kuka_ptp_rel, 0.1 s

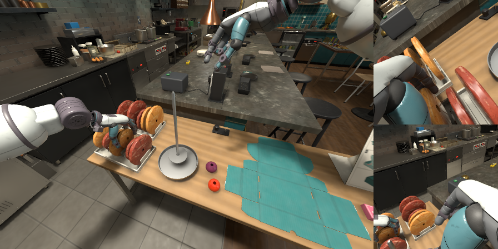R joints 125 51 -73 110 103 -61 49, 665 -30 503, -24 52 -82, 90 43 0, 31, tips 21 23 153, 22 93 154, 9 54 93. L joints 84 80 -67 120 66 -49 25, 641 357 140, 0 -3 -100, -94 35 -1, 85, tips 21 -5 154, 30 -106 155, 6 -116 155. Torso joints 432. Base. Head 6 41. Camera 221 8 624, 75 8 -66, 10 -99 0

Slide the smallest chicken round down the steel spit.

R: GRIP(30.7)
L: PTP_REL {A1 1.17, A2 -0.23, A3 1.70, A4 -1.35, A5 4.63, A6 -1.33, A7 -0.41}
L: GRIP(70.8)
